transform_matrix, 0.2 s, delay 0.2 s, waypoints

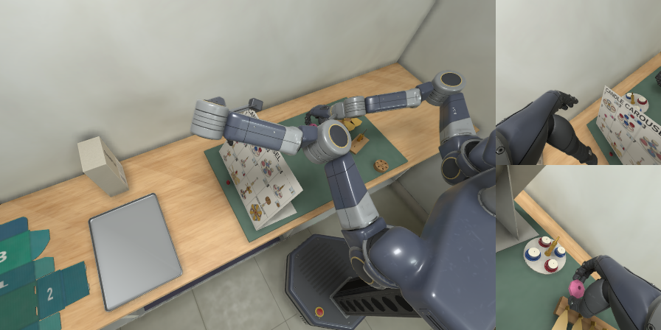R 563 -137 151, 0 0 -100, 100 1 0, 30, tips 15 25 124, 24 69 125, 7 71 125, -10 42 56, -22 42 50. L 601 290 418, 2 -23 -97, -93 35 -10, 96, tips 15 12 123, 21 -106 124, 4 -106 125, -13 -107 122, -28 -104 102. Base. Camera 198 537 981, 39 -33 -86, -60 -80 4
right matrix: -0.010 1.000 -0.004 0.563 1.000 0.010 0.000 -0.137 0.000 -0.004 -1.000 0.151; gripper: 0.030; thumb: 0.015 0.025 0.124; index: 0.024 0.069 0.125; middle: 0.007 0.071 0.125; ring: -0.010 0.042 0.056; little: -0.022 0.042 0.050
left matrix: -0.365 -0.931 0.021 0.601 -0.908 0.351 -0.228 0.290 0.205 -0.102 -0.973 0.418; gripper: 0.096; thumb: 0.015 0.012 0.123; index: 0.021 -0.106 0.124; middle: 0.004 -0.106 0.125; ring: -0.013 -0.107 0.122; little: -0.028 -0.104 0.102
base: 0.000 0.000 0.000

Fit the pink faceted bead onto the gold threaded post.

right matrix: -0.293 0.956 0.004 0.633 0.956 0.293 0.003 -0.074 0.001 0.005 -1.000 0.163; gripper: 0.016; thumb: 0.016 0.040 0.120; index: 0.023 0.061 0.123; middle: 0.006 0.062 0.122; ring: -0.010 0.041 0.057
left matrix: -0.362 -0.932 0.016 0.601 -0.909 0.349 -0.229 0.290 0.208 -0.097 -0.973 0.418
